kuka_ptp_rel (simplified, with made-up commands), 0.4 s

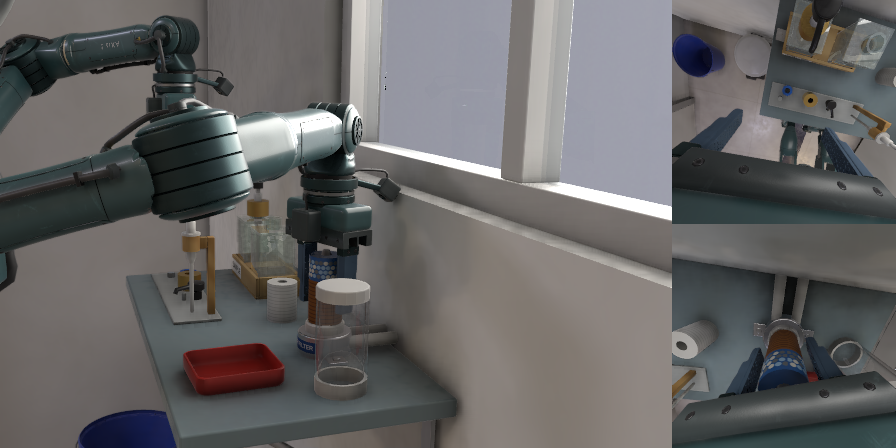R joints 108 25 -100 78 -73 92 -149, 526 -125 70, -1 -1 -100, 35 -94 0, 60. L joints 145 50 -121 101 -55 98 -136, 405 259 189, 0 0 -100, 0 -100 0, 110. Torso joints 253. Base. Camera 214 -974 338, 35 92 -19, 94 -35 2

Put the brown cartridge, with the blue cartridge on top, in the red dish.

R: PTP_REL {A1 -0.08, A2 0.38, A3 0.09, A4 0.34, A5 0.00, A6 -0.40, A7 0.03}
R: GRIP(26.7)
